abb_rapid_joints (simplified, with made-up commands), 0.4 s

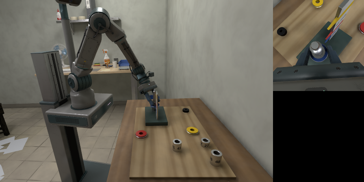R joints 24 30 50 133 87 -50 133, 510 47 959, 49 -33 -80, -56 -83 0, 48. Torso joints 543. Camera 624 -802 1328, -24 91 -33, 97 24 -5
MoveAbsJ [23.5,30.0,50.1,132.7,86.7,-50.1,132.8], v10, fine, tool0;
g_MoveTo 48.5;
Set_torso [543.5];

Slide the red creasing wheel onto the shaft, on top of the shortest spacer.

MoveAbsJ [23.3,26.4,52.6,134.4,91.8,-49.7,131.6], v80, fine, tool0;
